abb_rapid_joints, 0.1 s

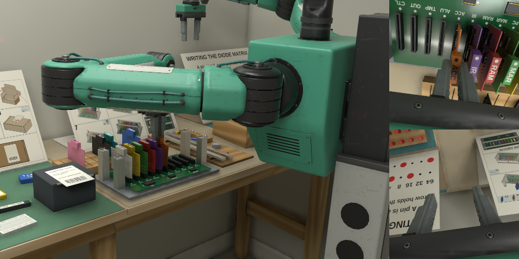R joints 122 41 -110 68 -69 100 -143, 684 -363 347, 0 -1 -100, 21 98 -1, 50. L joints 91 35 -92 121 -89 89 -108, 460 96 115, 0 0 -100, 24 97 0, 11. Torso joints 565. Base. Camera -395 1143 549, 55 -79 -29, -82 -58 3
T_ROB_R: MoveAbsJ [121.8,40.6,-110.3,67.8,-68.9,100.3,-143.1], vmax, fine, tool0;
T_ROB_R: g_MoveTo 50.5;
T_ROB_L: MoveAbsJ [91.5,35.1,-91.7,120.8,-89.5,88.6,-108.1], vmax, fine, tool0;
T_ROB_L: g_MoveTo 10.6;
Set_torso [565.3];
Set_base [0.0,0.0,0.0];

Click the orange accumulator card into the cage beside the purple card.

T_ROB_L: MoveAbsJ [91.2,35.1,-91.8,121.1,-89.7,88.3,-106.2], vmax, fine, tool0;
T_ROB_L: g_MoveTo 0.0;
Set_base [0.1,0.0,0.0];
